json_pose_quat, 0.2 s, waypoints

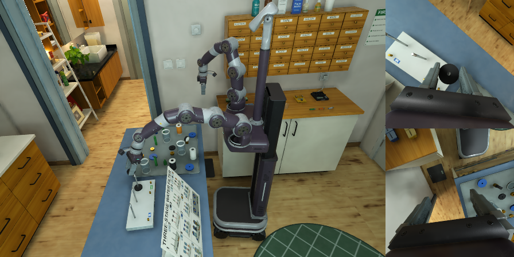R 301 -369 302, 0 0 -100, 0 100 0, 94. L 680 378 184, 37 29 -89, 61 -79 0, 47. Base. Camera 179 1235 1111, 12 -80 -59, -99 -10 -6
{"right": {"position": [0.301, -0.369, 0.302], "rotation": [0.001, 0.000, 1.000, 0.000], "gripper": 0.094}, "left": {"position": [0.680, 0.378, 0.184], "rotation": [0.079, -0.919, -0.312, -0.226], "gripper": 0.047}, "base": [0.000, 0.000, 0.000]}

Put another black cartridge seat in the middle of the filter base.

{"right": {"position": [0.301, -0.368, 0.302]}, "left": {"position": [0.680, 0.379, 0.184], "gripper": 0.043}, "base": [0.012, 0.012, 0.082]}
